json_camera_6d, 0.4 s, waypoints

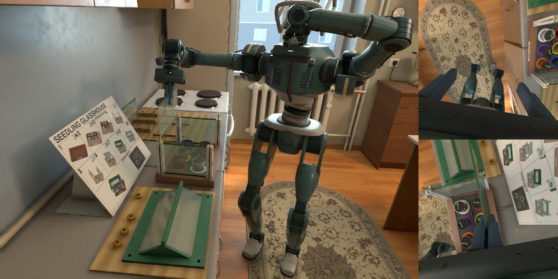R -156 -144 1059, -8 100 1, -99 -8 12, 3. L 263 -189 929, -2 90 43, -87 -23 44, 110. Base. Camera 596, 2 -90 -42
{"right": {"position": [-0.156, -0.144, 1.059], "rotation": [-0.120, -0.002, -0.993, -0.990, -0.079, 0.120], "gripper": 0.003}, "left": {"position": [0.263, -0.189, 0.929], "rotation": [-0.493, 0.360, -0.792, -0.870, -0.227, 0.439], "gripper": 0.110}, "base": [0.000, 0.000, 0.000]}

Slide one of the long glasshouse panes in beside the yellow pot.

{"right": {"position": [-0.157, -0.072, 1.094], "rotation": [-0.124, 0.004, -0.992, -0.988, -0.088, 0.123], "gripper": 0.000}, "left": {"position": [0.263, -0.189, 0.929], "rotation": [-0.493, 0.360, -0.792, -0.870, -0.227, 0.439], "gripper": 0.110}, "base": [0.000, 0.000, 0.000]}
